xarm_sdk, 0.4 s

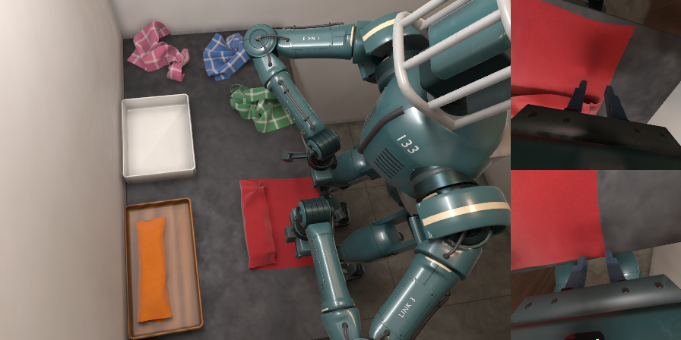R 212 -38 35, -9 0 -100, 1 -100 0, 33. L 306 154 56, 4 10 -99, 1 99 10, 33. Camera 511 372 1063, -12 -40 -91, -99 15 6
right.set_servo_cartesian([212.2, -38.4, 35.0, 179.9, 5.3, 0.7])
right.set_gripper_position(256)
left.set_servo_cartesian([306.0, 153.8, 56.2, 174.0, 2.2, 179.2])
left.set_gripper_position(257)

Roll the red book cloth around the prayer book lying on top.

right.set_servo_cartesian([212.0, -38.6, 35.0, 179.9, 5.3, 0.7])
left.set_servo_cartesian([261.4, 152.2, 47.5, 177.6, -4.5, 179.0])
